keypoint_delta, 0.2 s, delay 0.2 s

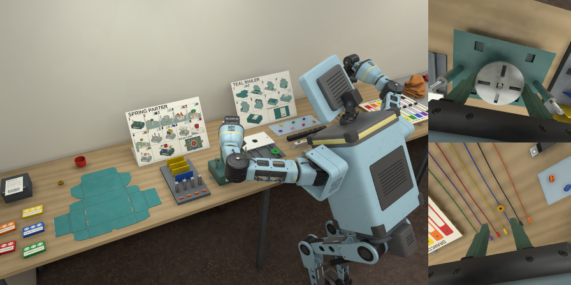R 805 1023 1959, 0 100 0, -99 0 -14, 40. L 74 1100 1404, -1 100 -1, -92 -1 -40, 83. Base. Camera 2002, -1 58 81, 100 1 0

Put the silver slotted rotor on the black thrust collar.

R500500500 L500511500513500506487500494 B500500500
